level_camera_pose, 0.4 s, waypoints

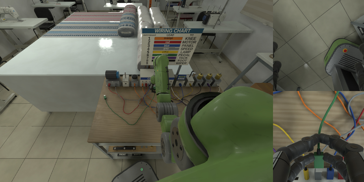R 146 631 543, -1 100 -4, -100 -1 -1, 0, tips 18 -3 146, 18 6 146, -18 14 146, -18 -14 146. L -565 695 -96, 0 100 0, 61 0 79, 126, tips 18 74 147, 18 -74 147, -18 -74 147, -18 74 147. Base. Head -30 50. Camera 721, 0 76 65, 100 0 0
R536658386499600496400499499000t500500500i500500500m500500500r500500500 L359674226500600500561500579126t500500500i500500500m500500500r500500500 B500500500 E500500

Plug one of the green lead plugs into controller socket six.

R551664393499600496400499498000t500527482i500461472m500460474r500539475
